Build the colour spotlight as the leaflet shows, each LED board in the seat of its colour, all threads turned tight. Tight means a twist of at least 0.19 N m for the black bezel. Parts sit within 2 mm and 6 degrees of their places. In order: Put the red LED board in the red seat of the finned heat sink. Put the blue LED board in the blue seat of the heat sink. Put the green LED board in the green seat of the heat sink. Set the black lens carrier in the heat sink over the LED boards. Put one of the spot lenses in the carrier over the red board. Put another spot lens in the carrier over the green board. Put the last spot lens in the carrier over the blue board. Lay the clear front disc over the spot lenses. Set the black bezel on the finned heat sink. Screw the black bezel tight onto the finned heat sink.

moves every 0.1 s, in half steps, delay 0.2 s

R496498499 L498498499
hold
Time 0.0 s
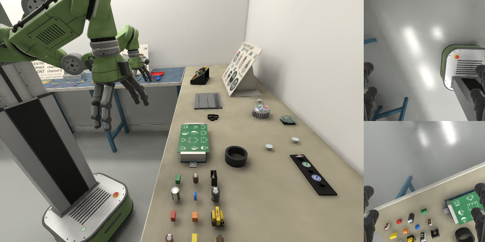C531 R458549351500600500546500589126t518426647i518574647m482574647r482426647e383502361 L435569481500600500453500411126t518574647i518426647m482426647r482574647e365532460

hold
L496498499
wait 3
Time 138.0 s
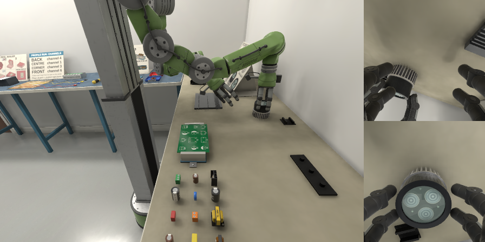C531 R590588426501600500536500593070t519457646i518543646m482544646r482457646e515538410 L555587440562577486488527596083t518551646i518452646m482452646r482548646e468553508

R497498501498386499500 L536520476523530470500t500499499i500491500m500490500r500509500
R498500499498386499500 L520510489511516484500t500499500i500494500
R497498501500386500500 L508504498r500505500
R497498501500388500500
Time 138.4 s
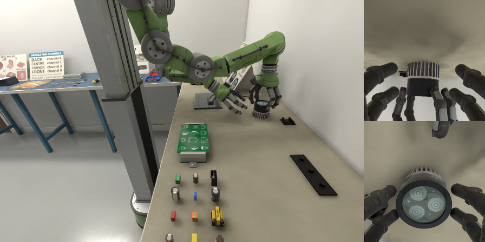C531 R590588426500600500455500589070t519457646i518543646m482544646r482457646e515536410 L567591432578559480523502597074t518548647i518457646m482457647r482543647e471555505

R498500499498388499500
R498498499498388499500
R498498499500386500500
R497498501500386500500
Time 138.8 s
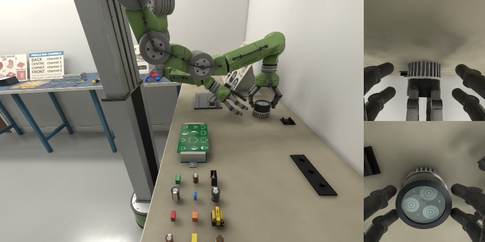C531 R590588426500600500401500517070t519457646i518543646m482544646r482457646e514534410 L568592431579557479525500597079t518548647i518452647m482452646r482548647e471556505

R497498501500388500500
R497498501500388500500
R498500499501388498500
R498500499501388498500
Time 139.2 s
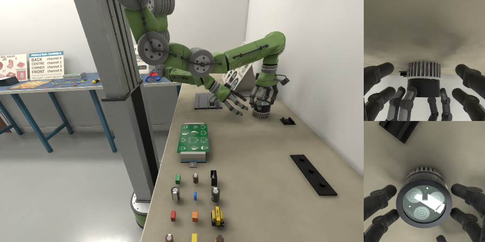C531 R590588426500600500421500438070t519457646i518543646m482544646r482457646e514532410 L568592431579558479525500597079t518548647i518452646m482452646r482548647e471556505

R498498499498388499500 L497498501501500498500
R497498501498386499500
R497498501500390500500
R497498501500406500500
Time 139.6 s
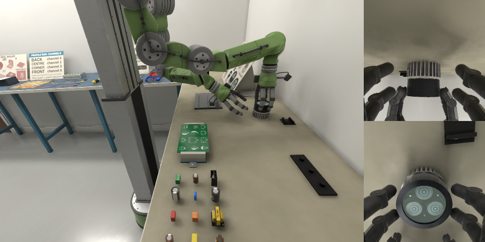C531 R590588426500600500492500400070t519457646i518543646m482544646r482457646e514529410 L568592431579557480525500597079t518548647i518452646m482452646r482548647e471556505

R500498500500426500500
R498500499500458500500
R498498499
hold
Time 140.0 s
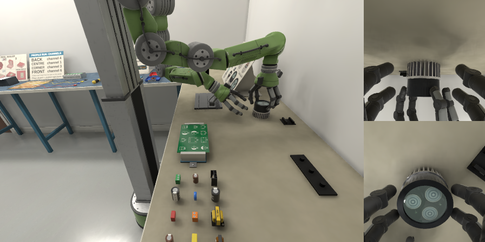C531 R589588426500600500549500413070t519457646i518543646m482544646r482457646e514527410 L568592432580557480525500597079t518548647i518452646m482452646r482548647e471556505

hold
Rt499506500i500494500m500494500r500506500
Rt499512500i500489500m500489500r500511500
R499502502t500512500i500488500m500488500r500512500
R499506502500504500500t500505500i500492499m500492499r500508499
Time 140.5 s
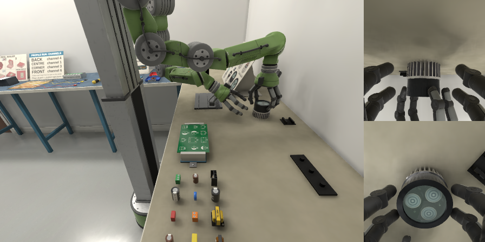C531 R589588426500600500554500416070t519457646i518543646m482543646r482457646e514527410 L568592431580557480525500597079t518548647i518452646m482452646r482548647e471556505

R497508501500524500500t500513498i500478496m500479496r500520496
R498508499500548500500t500523494i500465490m500466490r500533490
R497508501502562501500t500525493i500463488m500464488r500535489 L500500500
R497508501502560501500m500465489
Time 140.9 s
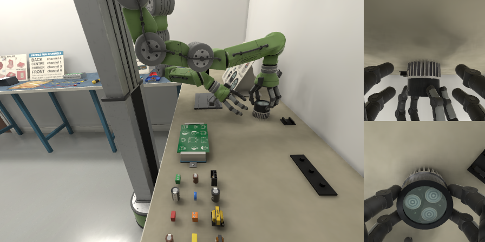C531 R590588426500600500548500412057t518464646i518537646m482537646r482464646e514527410 L568592431580557480525500597079t518548647i518452646m482452646r482548647e471556505

R496502499499538502500i500465489
R496498499499516502500m500466490
R496498499
hold
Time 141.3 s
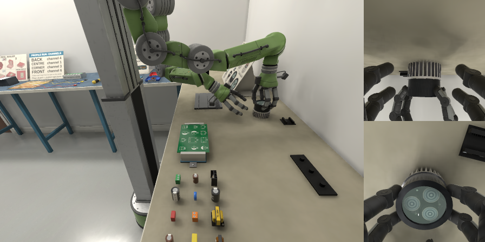C531 R590588426500600500513500401055t519465646i518535646m482535646r482465646e514528410 L568592432579557480525500597079t518548647i518452646m482452646r482548647e471556505

hold
hold
hold
R497498498
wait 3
R497476498
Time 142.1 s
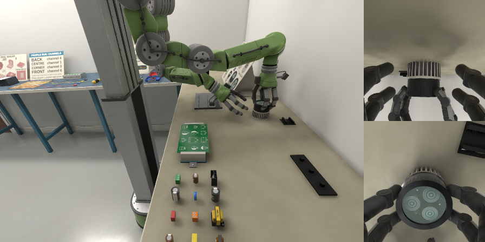C531 R589588426500600500511500401055t519465646i518535646m482535646r482465646e514528410 L568592432579557480525500597079t518548647i518452646m482452646r482548647e471556505

R497452498 L501500498
R499438502e504468501 L515498496e502502497
R499442502 L530498492e517504475
R499462502 L540498488
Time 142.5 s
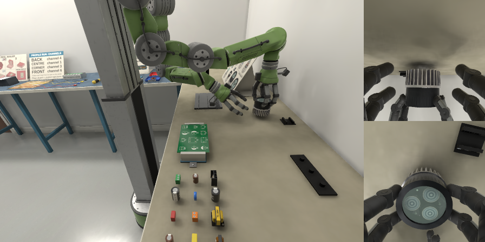C531 R589582425500600500511500401055t519465646i518535646m482535646r482465646e514527410 L569592431579557480525500597079t518548647i518452646m482452646r482548647e471556505

L544498489
R498496499 L545498487
L544498489
R497494501 L540498488499500502500
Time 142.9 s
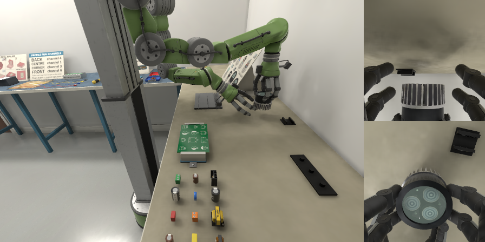C531 R589577426500600500511500401055t519465646i518535646m482535646r482465646e514523410 L578592429579557480525500597079t518548647i518452646m482452646r482548647e475556499

L533498491
L518498495500500500500
hold
L497498501
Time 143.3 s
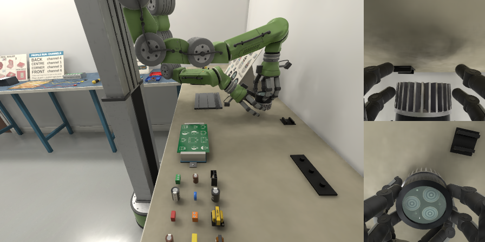C531 R589577426500600500511500401055t519465646i518535646m482535646r482465646e514523410 L586592427579558479525500597079t518548647i518452646m482452646r482548647e481556494

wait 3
Lt500494500i500506500m500506500r500494500
Lt500488500i500511500m500512500r500489500
Ri501465489m501466490r501535489 Lt500496500i500505500m500506500r500495500
Ri501465489m501466490r501535489 Lt500491499i500515499m500516499r500485499
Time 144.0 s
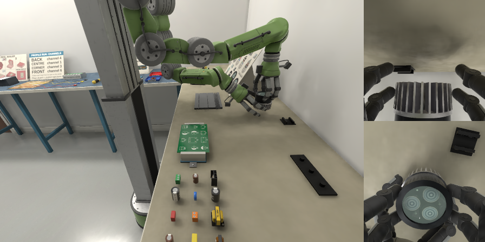C531 R589577426500600500511500401055t519465646i518535646m482535646r482465646e514523410 L586592427579558480525500597078t518547647i518453647m482453646r482547647e481556493

Ri501465489m501466490r501535489 Lt500485497i500525495m500530495r500471495
Ri501465489m501466489r501535489 Lt500477495i500534491m500539491r500462491
Ri501465489m501466489r501535489 Lt500484496i500524493m500537491
Ri501465489m501466489r501535489 Lt500509502i500484504m500508500r500493500
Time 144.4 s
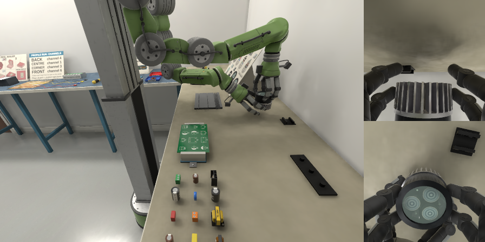C531 R589577426500600500511500401055t519465646i518535646m482535646r482465646e514523410 L586592427579558480525500597050t518534646i518469646m482457646r482543647e481556493

Ri501465489m501466490r501535489 Li500476507m500509500r500492500
Ri502465489m502466490r502535489 Lm500511500r500490500
Ri502465489m502466489r502535489 Li500490501m500513499r500488499
Ri502465489m502466489r502535489 Lm500515499r500487499
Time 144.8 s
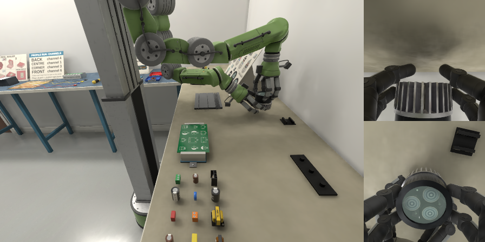C531 R589577426500600500511500401055t519465646i518535646m482535646r482465646e514523410 L586592427579558480525500597040t518530646i518475645m482456647r482543647e481556493

R497496501498506499500i502465489m502466489r502535489 Lm500517499r500485499
R497496501498518499500i502465489m502466489r502535489 Lm500518498r500484498
R498496499500532500500i502465489m502466489r502535489 Lm500520498r500482498
R498494499500542500500i502465489m502466489r502535489 Lm500521498r500481497
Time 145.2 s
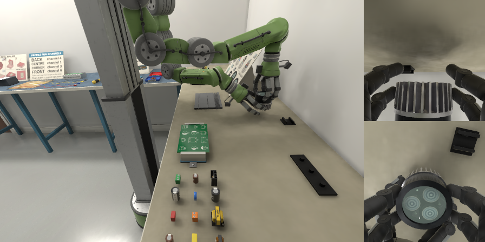C531 R589577426500600500510500400055t519465646i518535646m482535646r482465646e514523410 L586592427579558479525500597054t518535646i518465647m482456647r482543647e481556493

R498494499500548500500i502466489m502466489r502535489 Lm500522497r500480497
R497496501500550500500i502466489m502466489r502535489 Lm500524497r500478496
R497496501500550500500i502466489m502466490r502535489 Lm500525497r500477496
R497494501498548499500i502466489m502466490r502535489 Lm500526496r500476496
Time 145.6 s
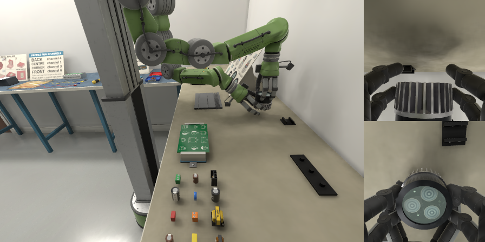C531 R589577426500600500482500402055t519465646i518535646m482535646r482465646e514524410 L586592426579558479526500597054t518535646i518465647m482457647r482543647e481556493

R498494499499542497500i502465489m502466489r502535489 Lm500527496r500474495
R501494498499534497500i502466489m502466489r502535489 Lm500527495r500473495
R498496499498524499500i502466489m502466489r502535489 Lm500528495r500472494
Ri502465489m502466489r502535489 Lm500530495r500470494
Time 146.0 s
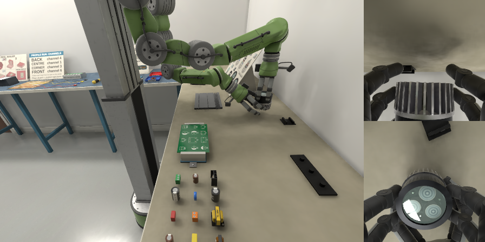C531 R589577426500600500451500413055t519465646i518535646m482535646r482465646e514526410 L587592426579558479526500597054t518535646i518465647m482458647r482543647e481556493

Ri502465489m502466489r502535489 Lm500531494r500469493
R500494500501504498500i502465489m502466489r502535489 Lm500532494r500468492
Ri502465489m502466489r502535489 Lr500466492
Ri502465489m502466490r502534490 Lm500534493r500465491
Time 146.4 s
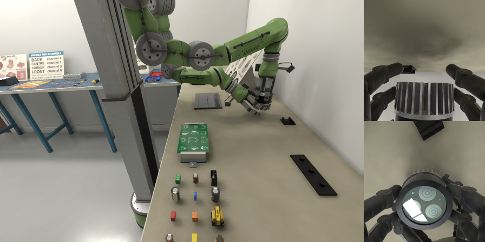C531 R589577426500600500443500418055t519465646i518535646m482535646r482465646e515526410 L586592426579558478527500596054t518535646i518465647m482458647r482543647e481556493

Ri502465489m502466490r502534490 Lr500464490
Ri502465488m502466489r502534489 Lt500508500i500492500m500527495r500471493
Ri502465488m502466489r502535489 Lt500514500i500486500m500521497r500477495
Ri502465488m502466489r502535489 Lt500514500i500486500m500519498r500479496
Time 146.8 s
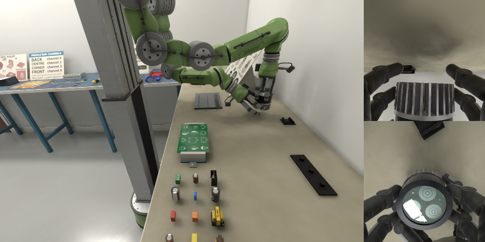C531 R589577426499600501443500418055t519465646i518535646m482535646r482465646e515526410 L587592426579558478527500596054t518535646i518465647m482459647r482543647e481556493

Rt499524493i502465489m502466490r502535490 Li500491500m500517498r500480496
Ri502465489m502466490r502534490 Lt500503500m500516498r500481496
Ri502465488m502466489r502534489 Lm500514498r500483496
Ri502465488m502466489r502534489 Lm500513499r500484497
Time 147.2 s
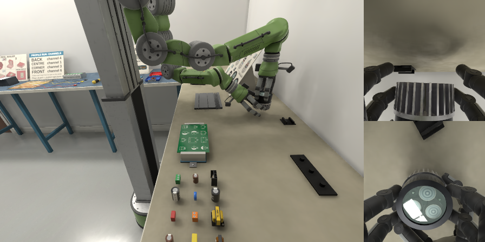C531 R589577426499600501442500418055t519465646i518535646m482535646r482465646e515526410 L587592426579558479526500597082t518549646i518451647m482458647r482543647e481556493

Ri502465489m502466490r502534490 Lm500511499r500485497
Ri502465489m502466490r502534490 Lm500510499r500487498
Ri502465489m502466490r502534490 Lm500509500r500488498
Ri502465488m502466489r502534489 Lm500508500r500490498
Ri502465488m502466489r502534489 Lm500506500r500491499
Ri502465488m502466489r502534489 Lm500505500r500492499
Ri502465489m502466490r502534490 Lm500504500r500494499
Ri502465489m502466490r502534490 Lm500504500r500495500
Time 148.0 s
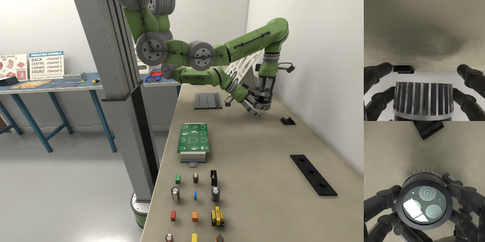C531 R589577426499600501442500419055t518465646i518535646m482535646r482465646e515526410 L587592427579558479526500597083t518550646i518450647m482456647r482543646e481556493

Ri502465488m502466489r502534489 Lm500503500r500496500
Ri502465488m502466489r502534489 Lm500502500r500498500
Ri502465488m502466489r502534489 Lm500501499r500499500
Ri502465489m502466490r502534490 Lm500500499r500500501
R498496499i502465489m502466490r502534490 Lm500499499r500501500
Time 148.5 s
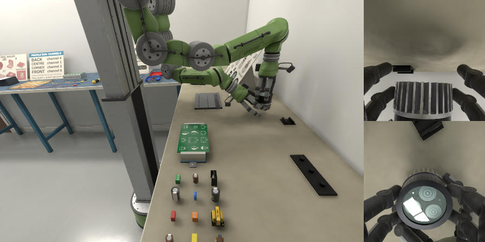C531 R589577426500600501441500419055t518465646i518535646m482535646r482465646e515526410 L587592427579558479525500597083t518550646i518450647m482455647r482543646e481556493

Ri502465488m502466489r502534489 Lm500499500r500502500
Ri502465488m502466489r502535489 Lm500498500r500503500
Ri502465488m502466489r502535489 Lm500498500r500505500
Ri502465488m502466489r502534489 Lm500497500
Ri502465488m502466489r502534489
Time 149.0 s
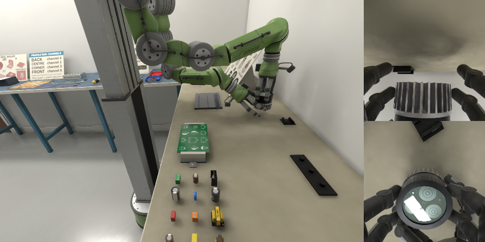C531 R590577426500600500442500419055t518465646i518535646m482535646r482465646e515526410 L586592427579558480525500597083t518550646i518450647m482453646r482545647e481556493

Ri502465488m502466489r502534489
Ri502465488m502466489r502534489 L489498502r500501500
Ri502465488m502466489r502534489 L468498507
R497506501i502465488m502466489r502534489 L445498513
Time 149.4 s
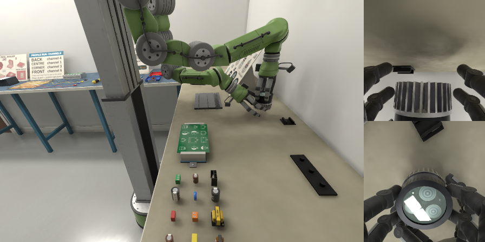C531 R589577426500600500442500419055t518465646i518535646m482535646r482465646e515526410 L586592427579558480525500597083t518550646i518450647m482451646r482549647e481556493

R496526502i502465488m502466489r502534489 L424498518
R497538501i502465489m502466489r502534489 L418496528
R497538501i502465489m502466489r502534489 L425492543
R498530499498500499500i502465488m502466489r502534489 L441488547
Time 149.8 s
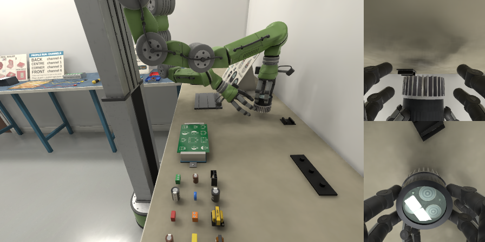C531 R589581426500600500442500419055t518465646i518535646m482535646r482465646e514527410 L574592430579558479525500597083t518550646i518450647m482451646r482550647e475556500

R497522501i502465488m502466489r502534489 L459488542
R499510502i502465488m502466489r502534489 L478492529
Ri502465489m502466489r502534489 L491496513
R498496499i502465488m502466489r502534489
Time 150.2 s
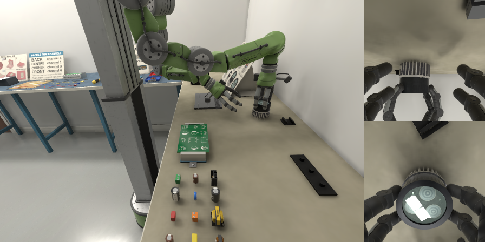C531 R589588426500600499442499419055t518465646i518535646m482535646r482465646e514531410 L563590439579558479525500597083t518550646i518450647m482451646r482550647e466554511

Ri502465488m502466489r502534489
Ri502465488m502466489r502534489
Ri502465489m502466489r502534489
R497498501t500519495i502473493m502474493r502527493
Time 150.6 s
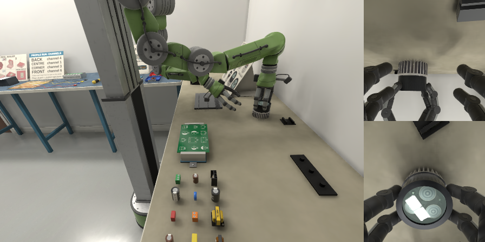C531 R589588426500600500442500419055t518465646i518535646m482535646r482465646e514531410 L562589440579558479525500597083t518550646i518450647m482451646r482550647e464554513

Rt500506499i501491499m501491499r501509499
Rt500499500i500501500m500501500r500499500
Rt500499500i500501500m500501500r500499500
Rt500498500i500501500m500501500r500498500
Rt500498500i500501500m500502500r500498500
Rt500494500i500505500m500505500r500495500
Rt499492500i500509500m500510500r500491500
Rm500508500r500493500
Ri500505500m500504500
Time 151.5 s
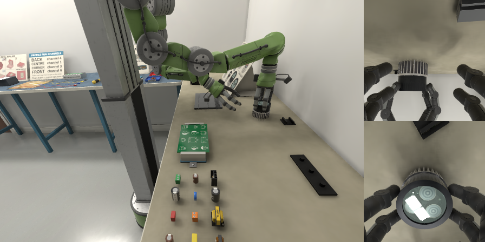C531 R589588426500600500442500419063t519460646i518539646m482539646r482461646e514531410 L562589440579558480525500597083t518550646i518450647m482451646r482550647e464554513

Rt500499500i500501500
hold
R498496499
R498480499
R498464499
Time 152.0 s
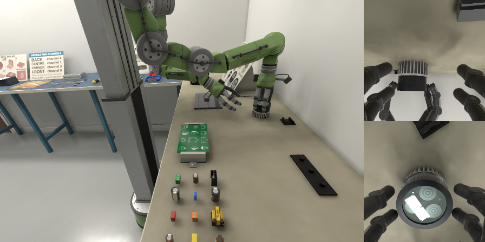C531 R589588426500600500442500419076t518454646i518546647m482546647r482454646e514531410 L562589440579558480525500597083t518550646i518450647m482451646r482550647e464554513

R500454493
R502452482502500501500
R507448466
R510448454
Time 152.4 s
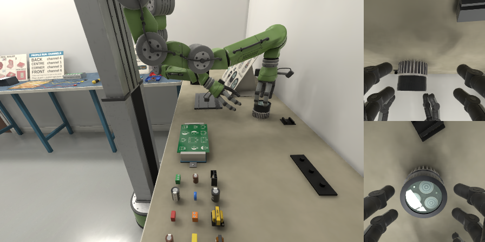C531 R590581425500600500442500419076t518454646i518546647m482546647r482454646e514529410 L562589440579558479525500597083t518550646i518450647m482451646r482550647e464554513

R511454456
R508464467
R502480482
hold
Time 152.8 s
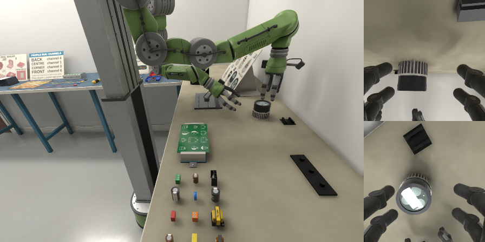C531 R592571416500600501442500419076t518454646i518546647m482546647r482454646e517523407 L562589440579558480525500597083t518550646i518450647m482451646r482550647e464554513

hold
hold
hold
hold
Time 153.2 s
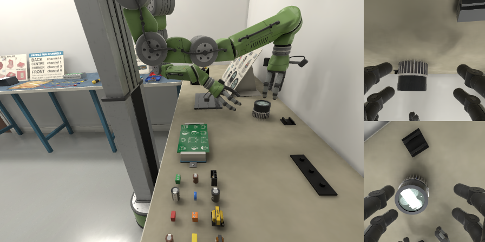C531 R592569415500600501442500419076t518454646i518546647m482546647r482454646e517522406 L562589440579558480525500597083t518550646i518450647m482451646r482550647e464554513

hold
hold
hold
hold
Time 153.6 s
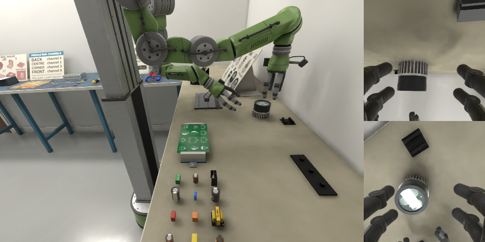C531 R592569415500600500442500419076t518454646i518546647m482546647r482454646e517522406 L562589440579558480525500597083t518550646i518450647m482451646r482550647e464554513

hold
hold
hold
hold
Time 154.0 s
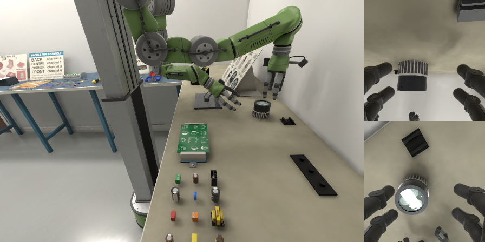C531 R592569415500600500442500419076t518454646i518546647m482546647r482454646e517522406 L562589440579558480525500597083t518550646i518450647m482451646r482550647e464554513

done
